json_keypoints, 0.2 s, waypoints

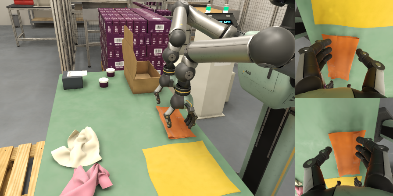R 466 -184 63, 0 1 -100, -99 10 1, 63, tips 0 -42 145, 23 40 147, 0 39 147, -23 40 147. L 483 14 62, -1 1 -100, 100 -8 -2, 64, tips 0 42 145, 23 -40 146, 0 -40 146, -23 -40 146. Base. Camera 836 689 587, -26 -84 -48, -96 27 4
{"right": {"points": [466.1, -185.0, 183.1, 507.1, -188.1, 62.9, 424.0, -179.8, 63.3], "thumb": [0.0, -42.1, 145.3], "index": [23.0, 39.7, 146.8], "middle": [0.0, 39.1, 147.0], "ring": [-23.0, 39.8, 146.6]}, "left": {"points": [485.0, 12.2, 181.9, 525.0, 10.3, 61.3, 441.5, 16.9, 62.6], "thumb": [0.0, 41.9, 145.0], "index": [23.0, -39.8, 146.3], "middle": [0.0, -39.6, 146.4], "ring": [-23.0, -40.2, 146.3]}, "base": [0.0, 0.0, 0.000]}

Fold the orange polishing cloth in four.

{"right": {"points": [488.9, -189.6, 185.1, 531.0, -192.9, 65.3, 447.8, -186.0, 64.9], "thumb": [0.0, -42.0, 145.3], "index": [23.0, 39.5, 146.8], "middle": [0.0, 39.4, 147.1], "ring": [-23.0, 39.5, 147.3]}, "left": {"points": [506.1, 9.3, 184.1, 546.6, 7.0, 63.7, 463.1, 12.7, 64.6], "thumb": [0.0, 42.2, 145.7], "index": [23.0, -39.4, 146.2], "middle": [0.0, -39.5, 146.3], "ring": [-23.0, -40.3, 146.5]}}
